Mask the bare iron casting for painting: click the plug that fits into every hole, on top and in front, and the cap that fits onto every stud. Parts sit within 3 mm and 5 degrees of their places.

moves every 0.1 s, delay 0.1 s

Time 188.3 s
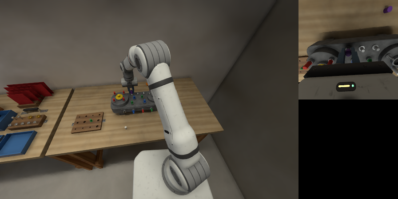C549 R462651398500600500599500515018e500543329 E497549

hold
R500498499
R500492499
R500486500
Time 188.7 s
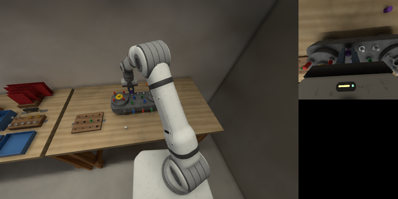C549 R462651398500600499599500515018e500543329 E497549

R500483500
R500491500
R500497500
hold
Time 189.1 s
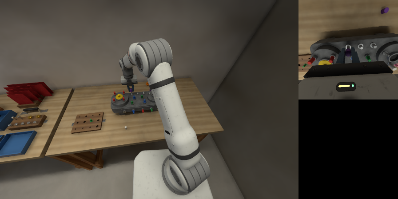C549 R462646398500600500599500515018e501541328 E497549

hold
hold
R500501500503500501500
R500501500506500501500
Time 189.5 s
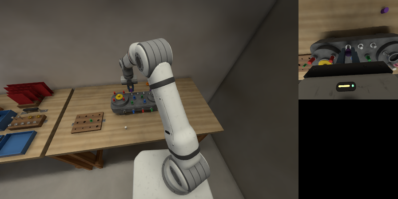C549 R462646398500600500599500515018e501541327 E497549

R500501499510500501500
R500502500512500501500
R500502500511500502500
R500501499508500502500
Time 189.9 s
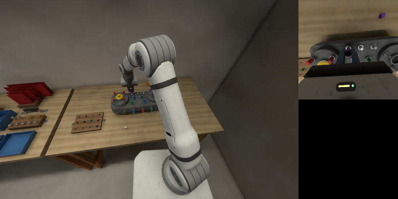C549 R462647398498599515599500515018e502537323 E497549

hold
R500500500501500500500
hold
hold
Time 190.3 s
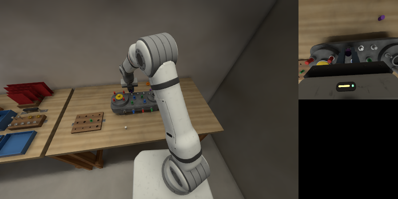C549 R462647398497598520599500515018e503535321 E497549

R500502499
R500505499
R500507500
R500507500
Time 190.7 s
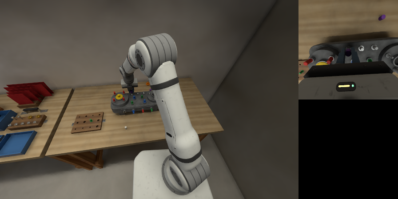C549 R462648398497598520599500515018e502536321 E497549

R500506500
R500506500
R500506500
R500506500
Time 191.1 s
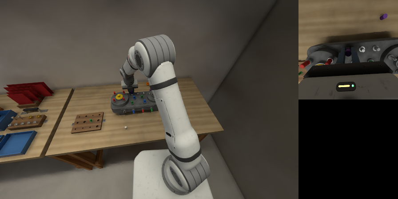C549 R462651398497598520599500515018e502537323 E497549

hold
hold
hold
R500500500500500500510
R500500500500500500507
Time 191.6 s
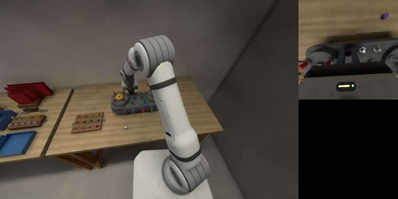C549 R462652398497598520599500515018e501538323 E497549

hold
hold
R500500499499500500500
R500499499496500499500
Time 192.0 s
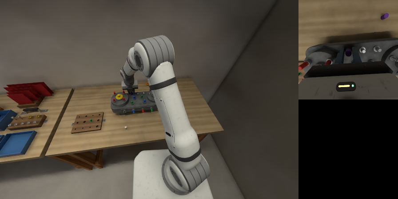C549 R462652398497598520599500515025e501538323 E497549

R501498499493500499500
R501497498489500498500
R500496497488500498500
R499497498490500499500
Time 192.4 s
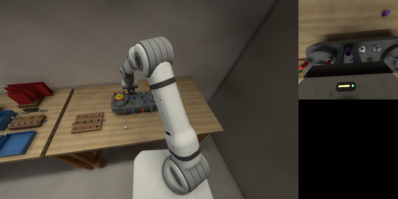C549 R462652397499600510599500515025e501540326 E497549

R500498499494500500500
hold
hold
hold
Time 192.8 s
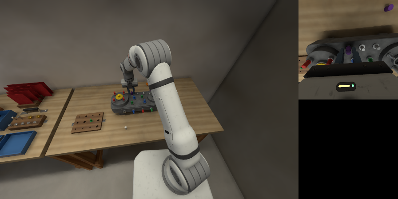C549 R462651397500600500599500515025e500542328 E497549

R500499500500500500475
hold
hold
hold
hold
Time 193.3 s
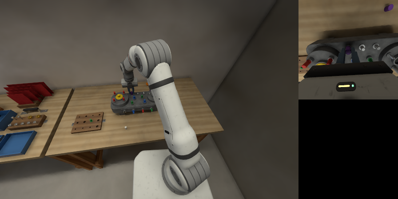C549 R462651397500600500599500515018e500542328 E497549

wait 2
R500501500
R500503500
R500505500
R500509500500500499500
R500513500
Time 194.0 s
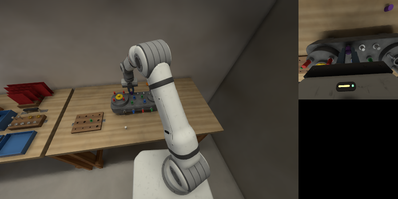C549 R462651397499600500599501515017e500542329 E497549

R500514500
hold
R500510500
R500502500
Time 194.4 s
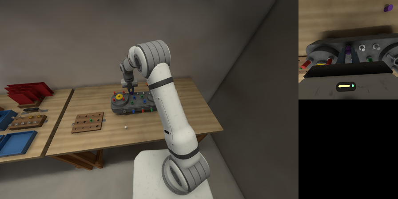C549 R461651398500600501599500515017e500543330 E497549

R500498500
hold
hold
hold
R500498500500500500519
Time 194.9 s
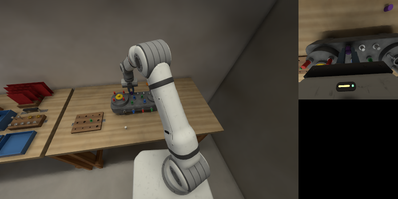C549 R462651397500600500599500515017e500542328 E497549

hold
hold
hold
hold
hold
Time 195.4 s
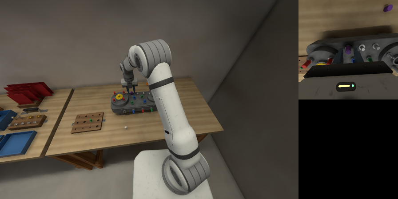C549 R462651397500600500599500515037e500542328 E497549

R500497499
R500493499
R502484500
R506474500
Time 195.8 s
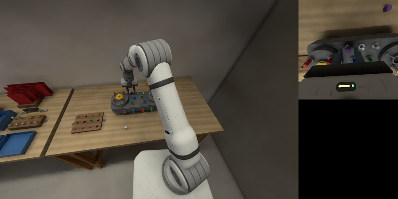C549 R462649397500600500599500515036e501541328 E497549

R515467499
R526467497
R537473496
R546482496
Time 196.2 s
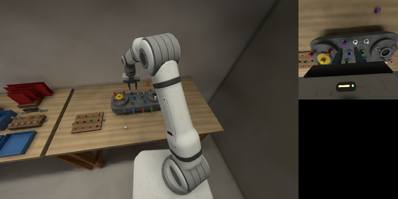C549 R468637396500600500599500515036e506535323 E497549

R551491496
R553499496
R554504495
R554508495
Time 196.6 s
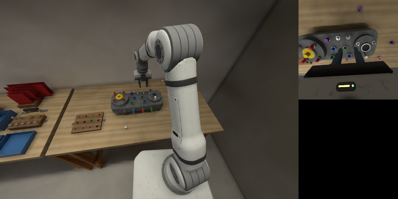C549 R489632395500600500599500515036e517529318 E497549

R553511495
R552513495
R551515496
R551517496
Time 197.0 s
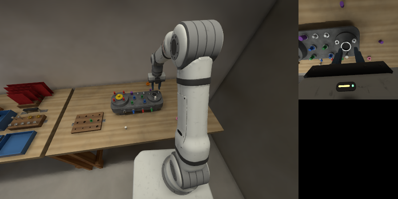C549 R512637393500600500599500515036e526527316 E497549

R551519496
R550520495
R549522496
R548525496
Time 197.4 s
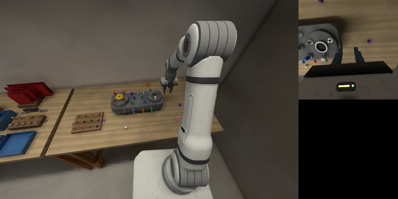C549 R534645392500600500599500515036e534528319 E497549

R546528496
R543531496
R536534497
R528535498500500500500
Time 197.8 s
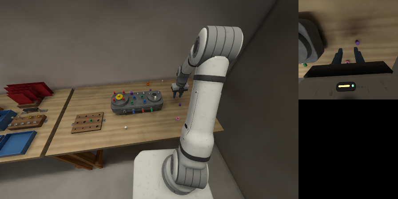C549 R554657391500600500599500515036e544532325 E497549

R518530498
R509521499
R503512499
hold
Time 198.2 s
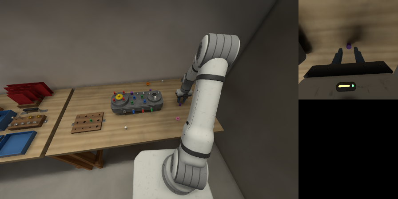C549 R562669390500600500599500515036e549539332 E497549

R500501500
hold
hold
R500503500500500500492
R500507500
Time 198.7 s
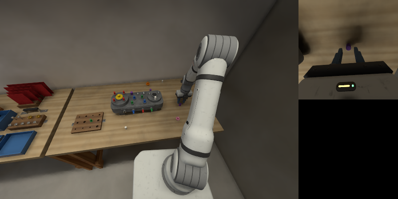C549 R563671390500600500599500515036e550539333 E497549

R500511500
R500513500
R500512500
R501509500
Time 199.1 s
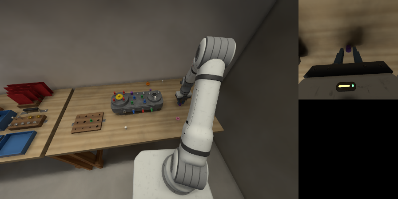C549 R563675390500600500599500515028e550542335 E497549

hold
hold
hold
R500500500500500500497
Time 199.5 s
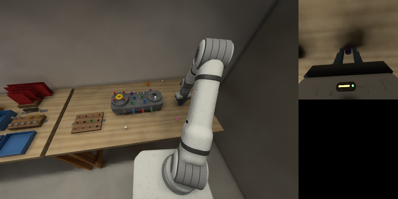C549 R563677390500600500599500515028e551543337 E497549

R500500500500500500496
hold
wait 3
R500500500500500500497
hold
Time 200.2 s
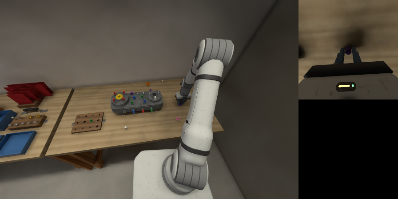C549 R563677390500600500599500515024e551543336 E497549

R500500500500500500497
hold
R500500500500500500497
hold
hold
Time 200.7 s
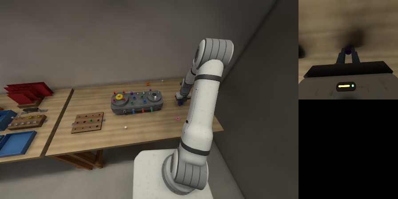C549 R563678390500600500599500515018e551543337 E497549

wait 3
R499496499
R499491500
R496482500
R492470501
